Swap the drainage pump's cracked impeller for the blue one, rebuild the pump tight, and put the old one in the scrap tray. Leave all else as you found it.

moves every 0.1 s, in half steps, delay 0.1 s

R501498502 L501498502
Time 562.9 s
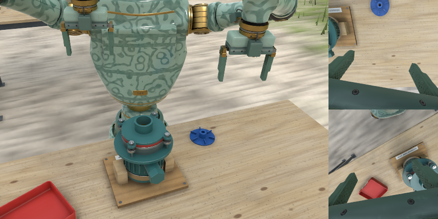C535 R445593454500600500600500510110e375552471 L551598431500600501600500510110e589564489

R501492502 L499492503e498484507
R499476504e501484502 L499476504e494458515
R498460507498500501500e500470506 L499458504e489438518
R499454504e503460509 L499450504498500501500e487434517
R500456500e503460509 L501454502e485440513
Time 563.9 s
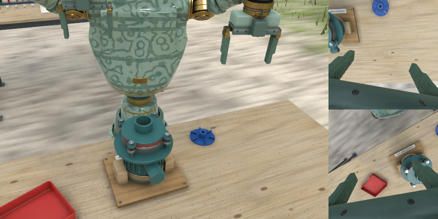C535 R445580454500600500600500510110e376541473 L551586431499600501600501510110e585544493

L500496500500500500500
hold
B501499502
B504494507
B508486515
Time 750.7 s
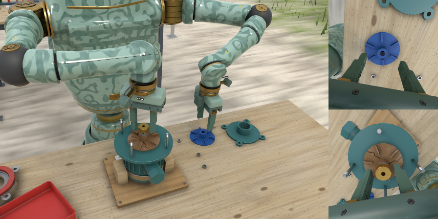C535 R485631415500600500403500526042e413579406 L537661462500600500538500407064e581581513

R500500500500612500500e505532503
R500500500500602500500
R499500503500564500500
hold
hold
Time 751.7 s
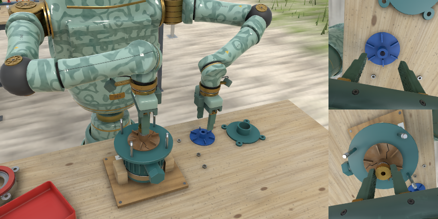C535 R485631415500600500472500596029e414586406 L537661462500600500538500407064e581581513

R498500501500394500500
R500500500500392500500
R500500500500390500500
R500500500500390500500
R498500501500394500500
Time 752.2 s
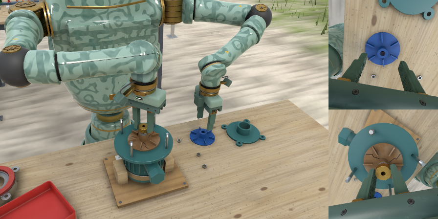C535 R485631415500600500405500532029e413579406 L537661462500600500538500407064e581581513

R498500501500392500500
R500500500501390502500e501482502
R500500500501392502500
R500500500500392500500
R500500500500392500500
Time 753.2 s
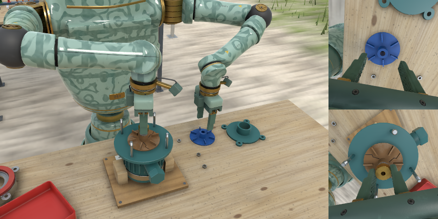C535 R485630415500600500516500401029e414567407 L537661462500600500538500407064e581581513

R498500501500392500500
R498500501501392502500e501492502
R498500501501392502500
R498500501501392502500
R499498503501400502500
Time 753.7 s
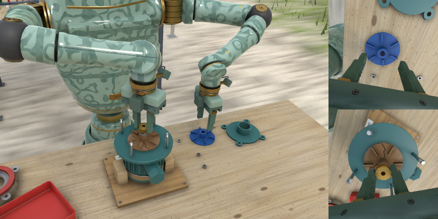C535 R485630415500600500593500463029e414564408 L537661462500600500538500407064e581581513

R501494502500438500500
R500490500
R498490501
hold
hold
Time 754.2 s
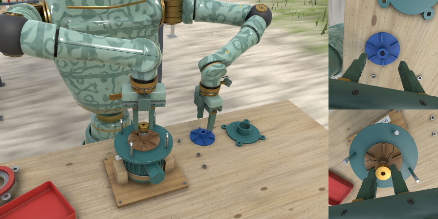C535 R485629415500600500599500511029e414561409 L537661462500600500538500407064e581581513

hold
R485480507500508500500
R468464517500520500500
R437472532500538500500
R410490545500556500500
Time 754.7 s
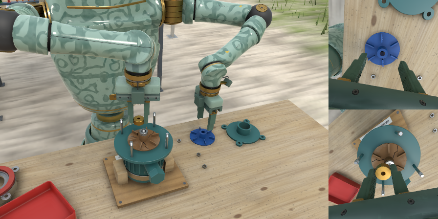C535 R480624418500600499600500499029e411559408 L537661462500600500538500407064e581581513

R394498550502566499500
R389504554503570501500
R391522553501578502500
R401544550501582502500
R420574539503586501500
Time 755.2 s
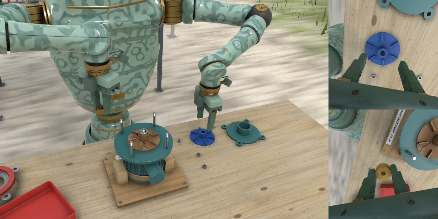C535 R452628431501600499578499438029e387560406 L537661462500600500538500407064e581581513

R446598527503584501500
R468614517501578502500
R485616511500568500500
R492612507499554498500
R493604504497538499500
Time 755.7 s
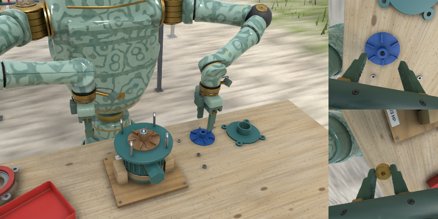C535 R441653436500600500523501403029e378581405 L537661462500600500538500407064e581581513

R496584501498520501500
R500564500
R501540502
R499526503
R500512500
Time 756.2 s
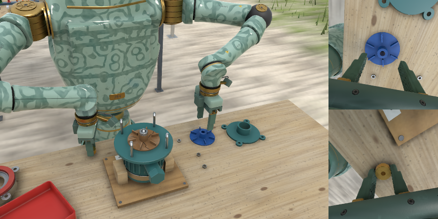C535 R440675436499600500505500400029e379596406 L537661462500600500538500407064e581581513

hold
hold
R500500500500500500510
R500500500500500500507
hold
hold
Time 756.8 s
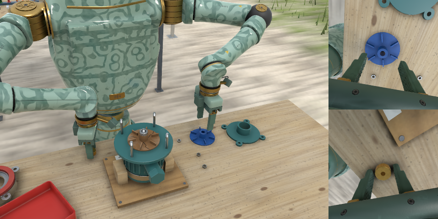C535 R440676436499600500504500400039e379597406 L537661462500600500538500407064e581581513

R500486500
R500462500
R500436500
R502412499
R506398498
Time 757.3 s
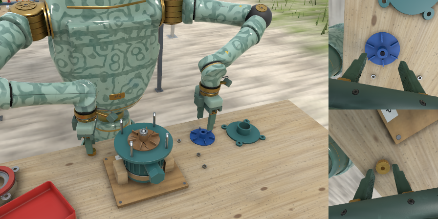C535 R440668436500600500505500400036e378592406 L537661462500600500538500407064e581581513

R507392496
R513390494
R518390492
R537398483
R558416472
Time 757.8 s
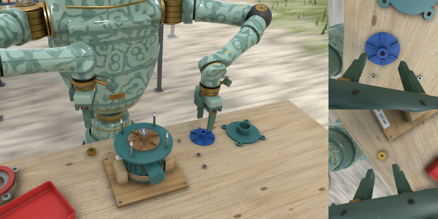C535 R443639435500600499505499400036e378575405 L537661462500600500538500407064e581581513

R578440461
R594464454
R600482452
R604492450
R598500452
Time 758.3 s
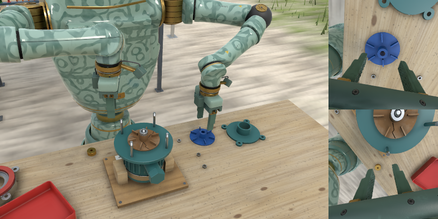C535 R465624425499600501505501400036e396566405 L537661462500600500538500407064e581581513

R591506457
R568520469
R535538484
R510544492
R499536498
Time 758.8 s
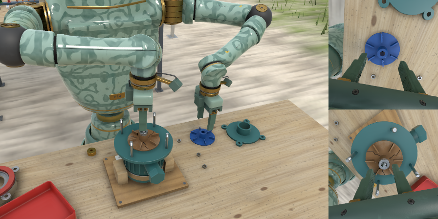C535 R485628416499600501505501400036e414568407 L537661462500600500538500407064e581581513

R500522500
hold
hold
hold
R498500501500500500464
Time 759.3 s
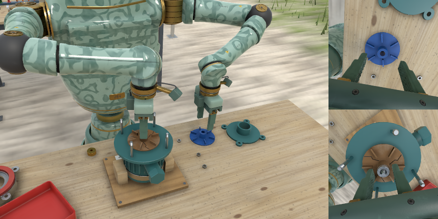C535 R485634415500600500505500400036e414571407 L537661462500600500538500407064e581581513

hold
hold
hold
R500494500
R500478500
R496460501
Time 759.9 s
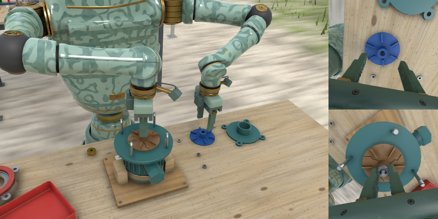C535 R485634415500600500505500400021e414571407 L537661462500600500538500407064e581581513

R474454504
R448462507
R417480509
R392492511
R382500512
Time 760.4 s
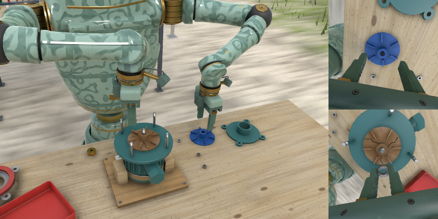C535 R475624416500600500505500400021e403565405 L537661462500600500538500407064e581581513

R380508513
R386528513
R401554512
R425582510
R452602508
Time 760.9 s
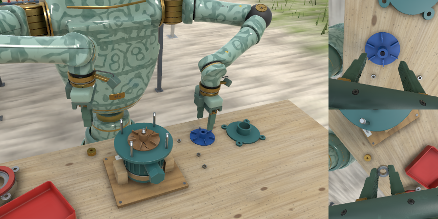C535 R444631418500600500505500400021e373569407 L537661462500600500538500407064e581581513

R474612504500500500500
R486616503
R492608503
R495600504
R496580501
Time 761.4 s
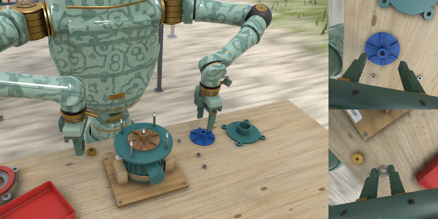C535 R437661419499600500505500400021e368585407 L537661462500600500538500407064e581581513

R498558501
R501538502
R501526502
R500512500
hold
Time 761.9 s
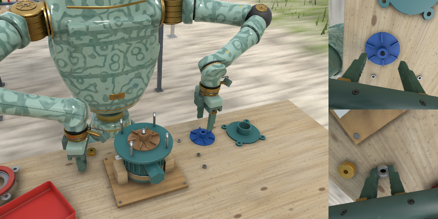C535 R436676419500600500505500400021e370594408 L537661462500600500538500407064e581581513

hold
R500502500500500500518
hold
hold
hold
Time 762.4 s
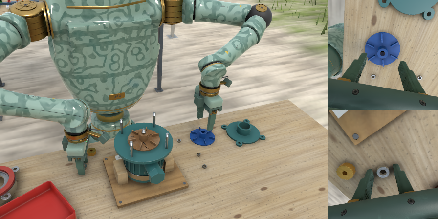C535 R436677419500600500505500400039e370594408 L537661462500600500538500407064e581581513

R498494501
R500472500
R500444500
R502418499
R504398499
R506386500
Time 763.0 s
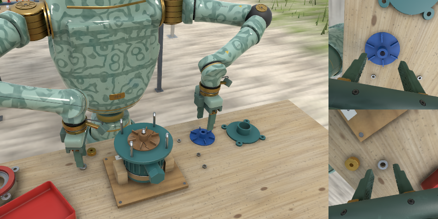C535 R436666419500600500505500400039e369588407 L537661462500600500538500407064e581581513

R510382499
R522382497
R537390496
R565408493
R592432490
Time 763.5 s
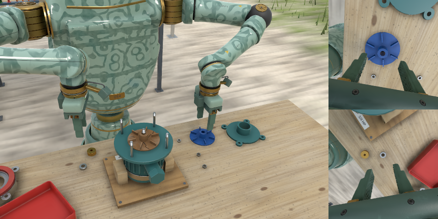C535 R441634419500600500505500400039e370572407 L537661462500600500538500407064e581581513

R609462491
R617484490
R619494490
R612500488
R592514490
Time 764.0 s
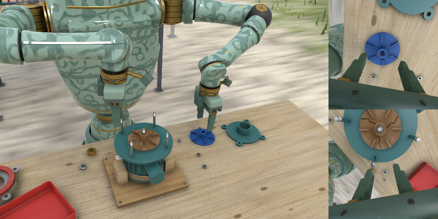C535 R470624416499600501505501400039e399566405 L537661462500600500538500407064e581581513

R566528495497500499500
R533540497
R510548499
R500544500
R500532500
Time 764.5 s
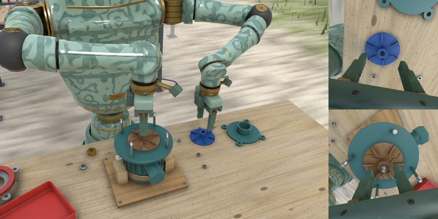C535 R485632415499600500505500400039e414571407 L537661462500600500538500407064e581581513

R500516500
hold
hold
hold
R498498501500500500461
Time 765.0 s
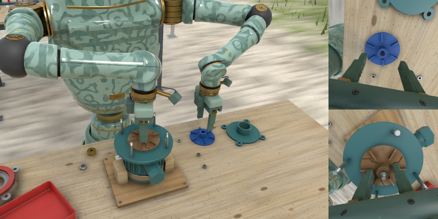C535 R485637415500600500505500400039e414573406 L537661462500600500538500407064e581581513

hold
hold
hold
R501488502
R501468502
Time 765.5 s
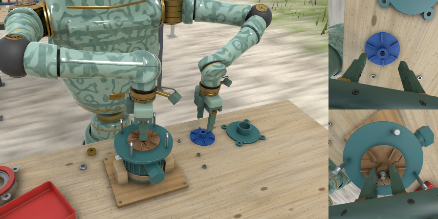C535 R485637415500600500505500400023e414573406 L537661462500600500538500407064e581581513

R500452500
R500446500
R497446499
R492446496
R472456484
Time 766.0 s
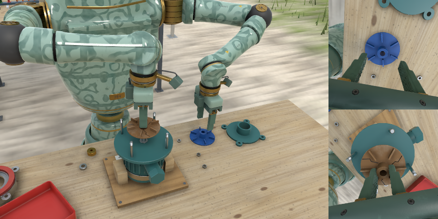C535 R485624415500600500505500400023e413566407 L537661462500600500538500407064e581581513

R440478465
R416496450
R402502442
R400506441
R400512441
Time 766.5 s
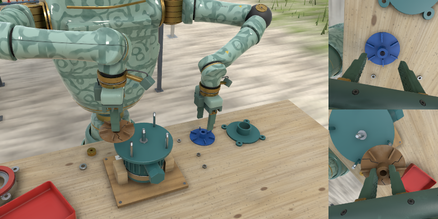C535 R465620402500600500505500400023e396562405 L537661462500600500538500407064e581581513

R401524443
R403538444
R408554446
R418564451
R423576454
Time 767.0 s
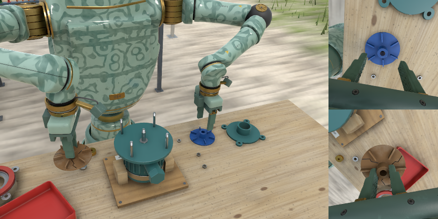C535 R440630386500600500505500400023e372567407 L537661462500600500538500407064e581581513

R427582457
R432582460500500500500
R437576464
R447564469
R458548476
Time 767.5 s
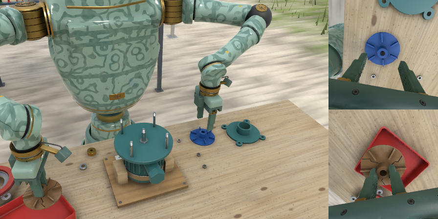C535 R421652375500600500505500400023e361578410 L537661462500600500538500407064e581581513

R474528486
R490510495
hold
hold
R494516500
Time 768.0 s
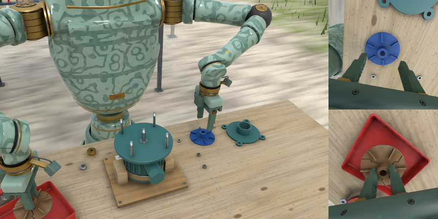C535 R417658372500600500505500400023e359581411 L537661462500600500538500407064e581581513

R489532497
R491540497
R497540499
R500536500
R501534502
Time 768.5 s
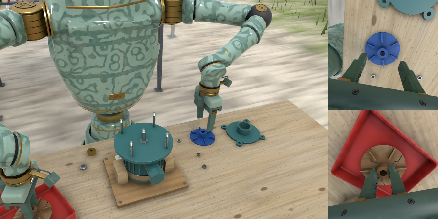C535 R415667371500600500505500400023e360585411 L537661462500600500538500407064e581581513

R501526502
R501516502
hold
hold
hold
R499508503500500500516 L498522501500500500475
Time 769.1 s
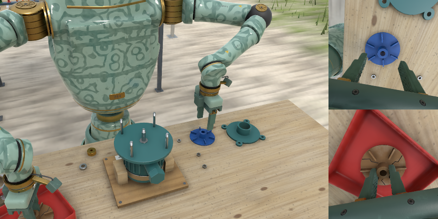C535 R415671371500600500505500400023e361588410 L537661462500600500538500407064e581581513

L496544501
L498548501
L500542500
L499530503
R500498500 L500520500
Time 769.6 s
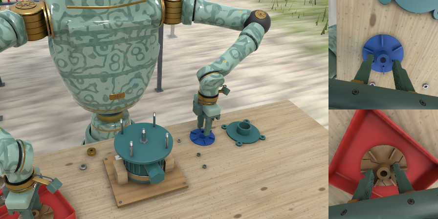C535 R415672371500600500505500400039e361588410 L536671462500600500538500407039e581586511

R501476502 L500508500
R503452509
R518452542
R534466577
R543482597
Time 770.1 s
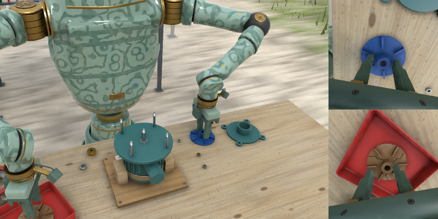C535 R417665375500600499505499400039e359585411 L536674462500600500538500407039e580588511

R549494608
R550498610
R550500610502500499500
R548500604
R542502594
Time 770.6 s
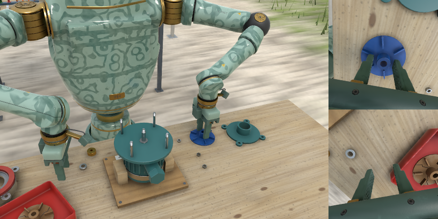C535 R429663404500600499505499400039e361585410 L536674462500600500538500407039e580588511

R529516566
R517528539
R508520516
R501506504
hold
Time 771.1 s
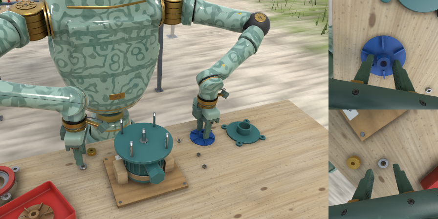C535 R436667419500600500505500400039e368590408 L536674462500600500538500407039e580588511

hold
hold
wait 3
L500500500500500500461
hold
R500500500
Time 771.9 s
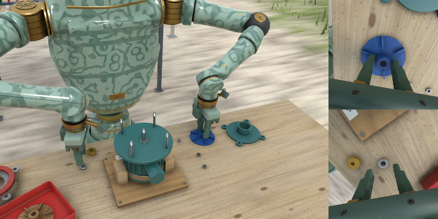C535 R436667419500600500505500400039e368590408 L536674462500600500538500407025e580588511

hold
L498484501
L498460501
L494432496
L486410490e501452496
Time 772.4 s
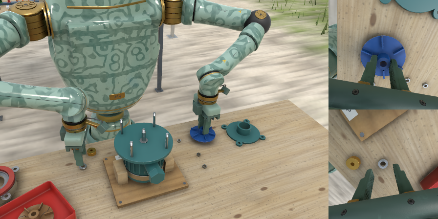C535 R436667419500600500505500400039e368590408 L536670462500600500538500407025e581586511

L474398479e495442479
L462398468e487442460
L453400461e481442449
L451400460e474434448
L447408455
